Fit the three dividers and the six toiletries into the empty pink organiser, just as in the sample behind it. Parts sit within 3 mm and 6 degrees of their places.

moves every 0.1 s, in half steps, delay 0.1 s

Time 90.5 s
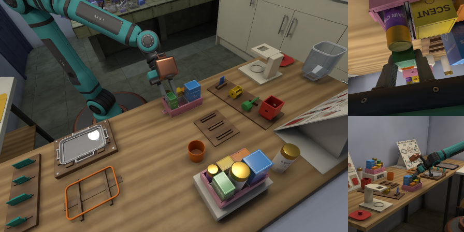C549 R484624379532572438589500545031

hold
hold
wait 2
R497478503
R497456506
R500424506500496500500
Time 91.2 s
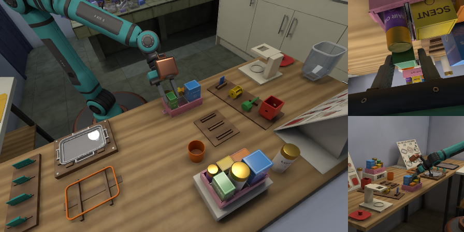C549 R484624379532572438589500545042

R504402501501492501500
R524388484501484501500
R541388465501478501504
R565406440501470501500
R583430422503466503510
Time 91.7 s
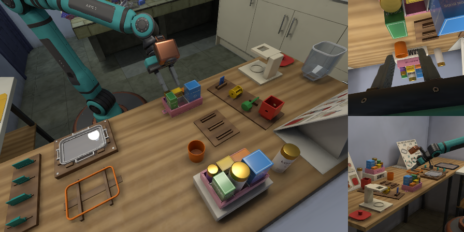C549 R487606377535573441586500551043

R594454408504464501500
R600470402504462501507
R602480401503458500500
R602484401501456501508
R600486399501456501500
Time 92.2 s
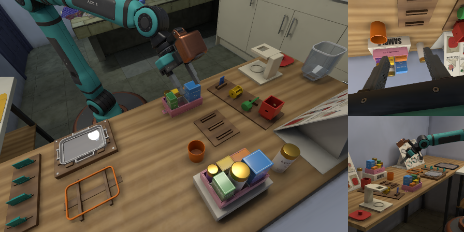C549 R505597361546575454571500571060

R600486399503456503505
R600486399503456503500
R600486399503456503500
R600486399500456503500
R599488401500456503500
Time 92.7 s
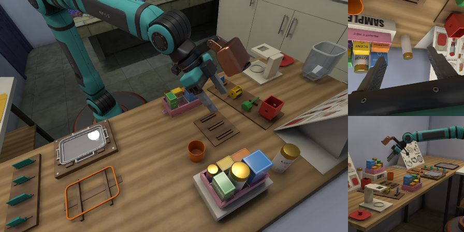C549 R525595341555578471547500588073

R600490402500458503500
R599498404501462501500
R599516409501466501500
R593538418501470501500
R582560438500476503500
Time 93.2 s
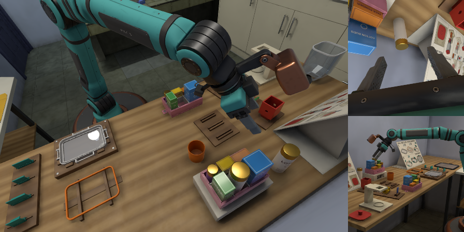C549 R545594322559580487521500598073

R566574459500482500500
R545570477500488500500
R528556489
R513534496
R506516500
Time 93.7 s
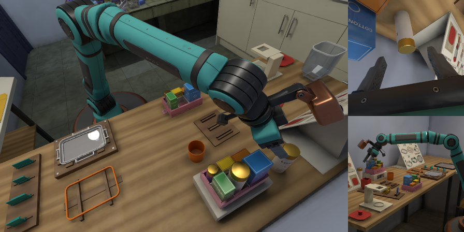C549 R558607313559580495509500600073

hold
hold
hold
R503500500500494500500
R508506497500486500500
R518512496500476500500
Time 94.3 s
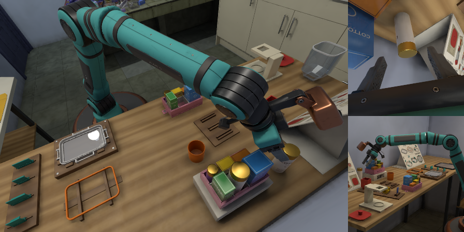C549 R559609313559580495508500600073

R524520493500468500500
R527522496500466500500
R527520496500470500500
R528520500500480500500
R530522501
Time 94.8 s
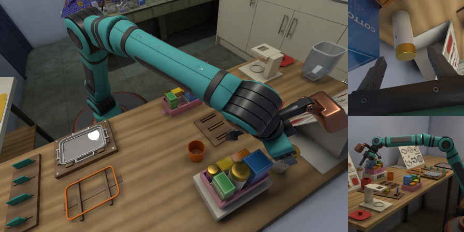C549 R564613312559580506490500599073

R533522504
R528520506
R518514504
hold
hold
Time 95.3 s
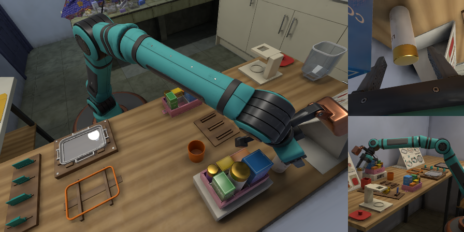C549 R570618312559581509485500599073

R499496501
R499496501501500499460
R499496501501500499460
R499496501500500500460
R499496501499500499460
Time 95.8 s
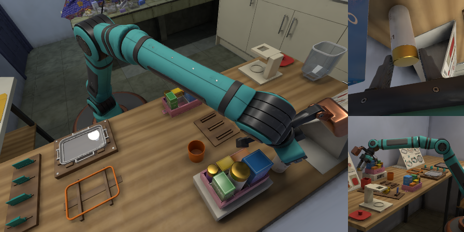C549 R570618312559580509485500599042

R499496501499500499490
R497496500500500500490
R497496500500500500490
hold
hold
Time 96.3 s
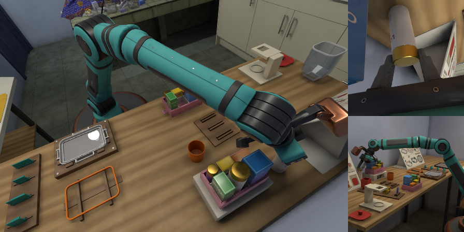C549 R570618312559580509485500599041

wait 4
R497494500
hold
hold
R496476501
R496456501
R496444501
R497444500
R497460500
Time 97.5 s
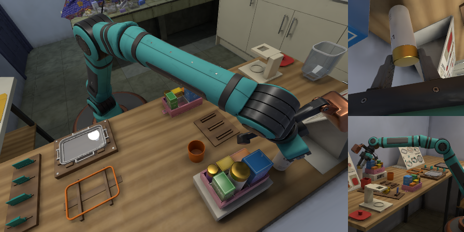C549 R570613312559580509485500599041

hold
hold
hold
hold
R496478504
R490460510500502500500
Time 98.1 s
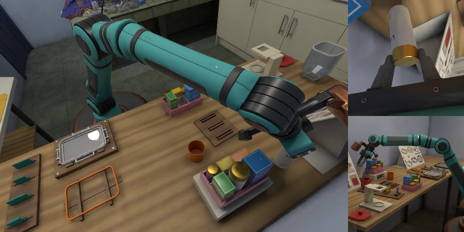C549 R570610312559580509485500599041

R472446526500512500500
R452442543500528500500
R434444561500548500500
R421446571499564501500
R415454574499574501500
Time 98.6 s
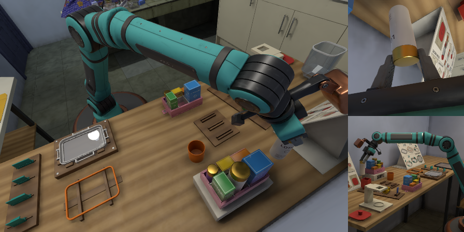C549 R563601318559580500501499600041

R415460571499578501500
R418464565499580501500
R421464562501582501500
R424466560501584501500
R425466558501584501500
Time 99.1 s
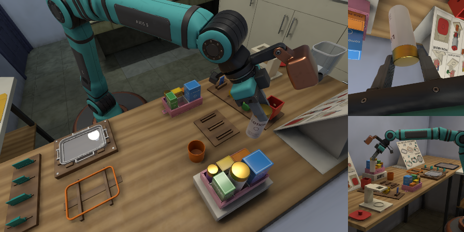C549 R549594330552581473546500589041

R427468557500584503500
R427468557500584503500
R427470557500584503500
R427468557501584501500
R427468557501584501500
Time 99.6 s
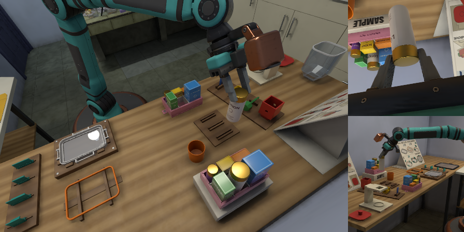C549 R535589342529582451586499550041

R425468558501584501500
R425470561501584501500
R425470564501584501500
R424468565501584501500
R422468570501584501500
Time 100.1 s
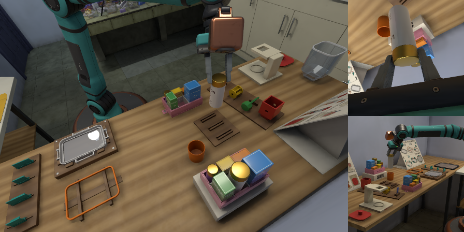C549 R521584353499583444600499497041

R422468572503584503500
R421468577503584503500
R417468584504584501500
R413474588503584500500
R407498594503582500500
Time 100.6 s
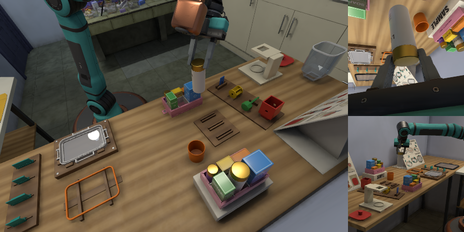C549 R507578367470584454583499444041

R410532594503578500500
R428580575503562503500
R453616550503542503500
R476632527
R490624513
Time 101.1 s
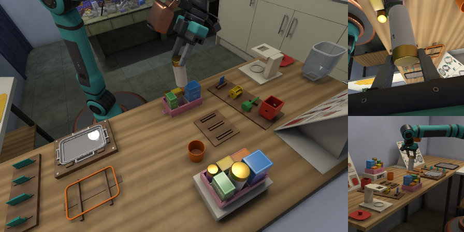C549 R492586383453584472549499413041

R494596506
R497568503
R496540501
hold
hold
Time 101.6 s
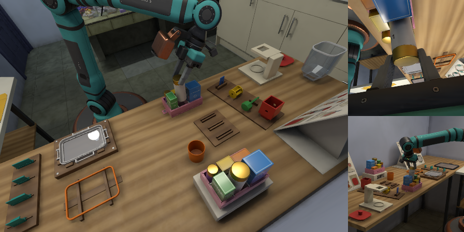C549 R491605384451584475545500411041

R499498501
hold
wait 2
R497502500
R497508500
R497510500
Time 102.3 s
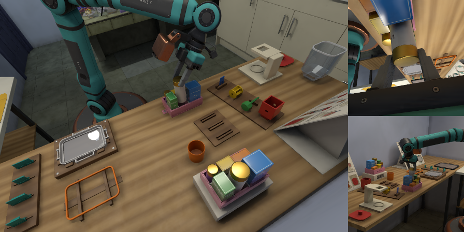C549 R491607384452584475545500411041

R497508500
R496504499
R493502499
R493500499
R493500499
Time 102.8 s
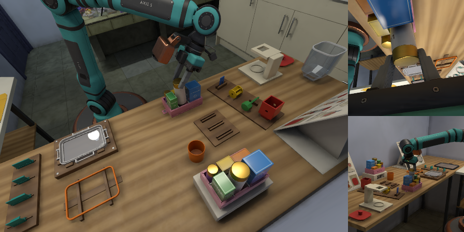C549 R490609384452584475545500411041

R497502500497500503500
R503504503497500506500
R507504507494500509500
R510504507496500510500
hold
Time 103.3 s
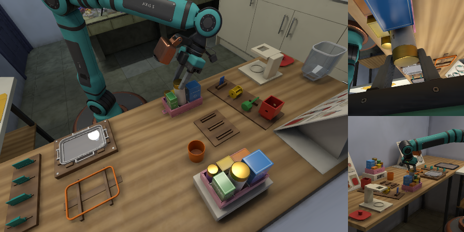C549 R491610384449582474545500411041

hold
R499496501499500501500
hold
hold
hold
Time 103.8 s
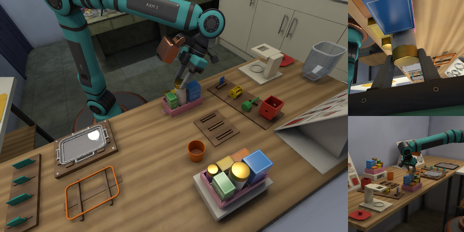C549 R492610384447580473545500411041

R497508500
R497520500
R497528500
R499528501
R499524501
R499520501
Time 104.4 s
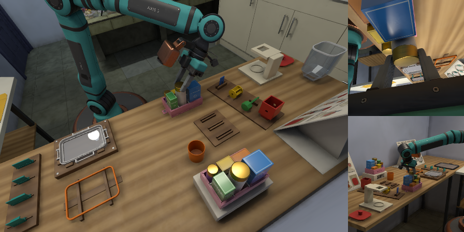C549 R492614384447580473545500411041

hold
hold
hold
hold
R497498500500500500515
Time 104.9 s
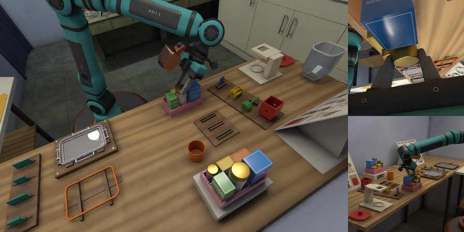C549 R492617384447580473545500411041

R497498500500500500512
hold
hold
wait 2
R503480506
R510464507500500500504
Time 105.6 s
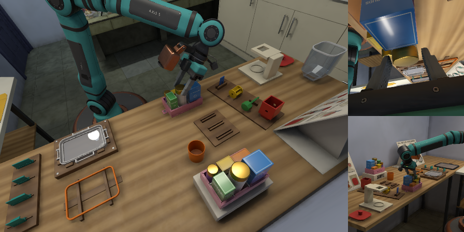C549 R492617384447580473545500411053

R518444513
R526434514500500500506
R537424523
R547418527500500500508
R554418531
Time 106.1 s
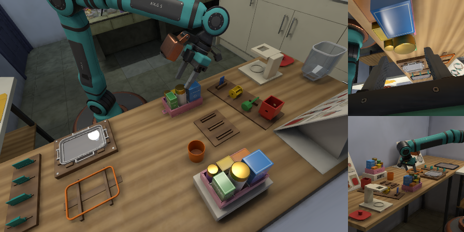C549 R497606387447580473545500411071

R555420530500500500503
R545434525
R535450521
R518468513
R509482506
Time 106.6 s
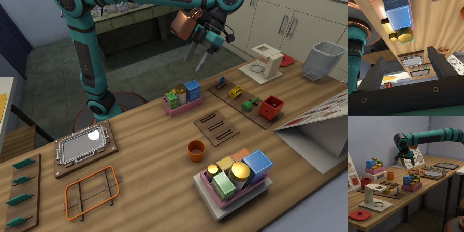C549 R506594392447580473545500411074

hold
R499496501
hold
hold
hold
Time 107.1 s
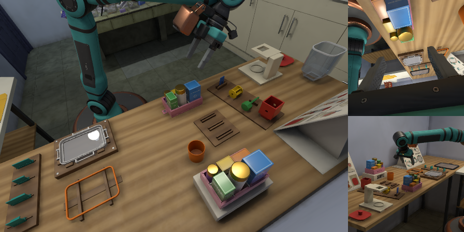C549 R507592392447580473545500411074

hold
hold
hold
hold
hold
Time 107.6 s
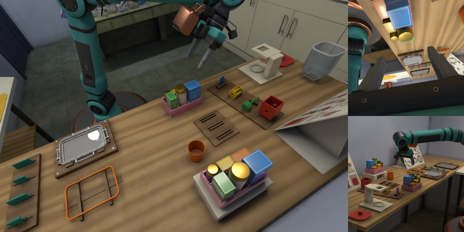C549 R507592392447580473545500411074

done
